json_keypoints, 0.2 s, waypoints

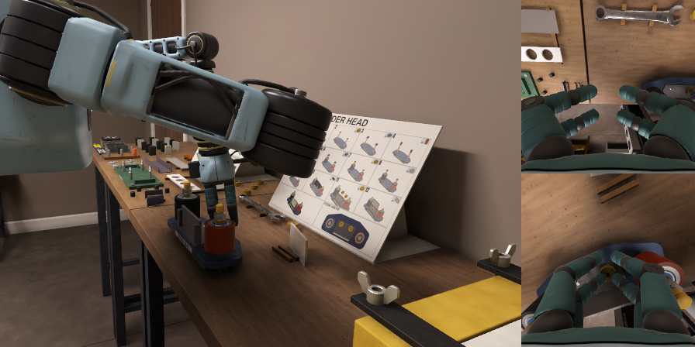R 362 -36 73, 14 -6 -99, -39 -92 0, 7, tips 19 -11 131, 19 11 131, -19 12 132, -19 -12 132. L 423 261 206, 0 -1 -100, 2 -100 1, 24, tips 19 20 109, 19 -20 109, -19 -19 109, -19 20 109. Base. Camera 62 -745 334, 46 86 -21, 88 -47 3
{"right": {"points": [345.6, -28.8, 191.2, 367.6, -23.4, 72.6, 357.3, -48.0, 72.6], "thumb": [18.7, -11.5, 131.2], "index": [18.6, 11.4, 130.8], "middle": [-18.6, 12.4, 131.6], "ring": [-18.6, -11.6, 131.8]}, "left": {"points": [423.1, 262.1, 325.5, 423.5, 239.4, 205.7, 422.8, 283.1, 205.4], "thumb": [18.6, 19.9, 109.2], "index": [18.6, -20.0, 109.4], "middle": [-18.6, -19.5, 109.1], "ring": [-18.6, 19.5, 109.3]}, "base": [0.0, 0.0, 0.000]}

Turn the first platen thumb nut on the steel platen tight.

{"right": {"points": [338.4, -30.4, 191.7, 359.5, -11.7, 74.3, 365.6, -37.7, 74.3], "thumb": [19.1, -11.7, 131.0], "index": [18.6, 11.7, 130.9], "middle": [-18.6, 11.6, 130.5], "ring": [-18.6, -11.6, 130.8]}, "left": {"points": [422.9, 262.1, 325.4, 423.3, 239.4, 205.6, 422.6, 283.3, 205.3], "thumb": [18.6, 20.1, 109.2], "index": [18.6, -20.2, 109.3], "middle": [-18.6, -19.4, 109.2], "ring": [-18.6, 19.5, 109.4]}}
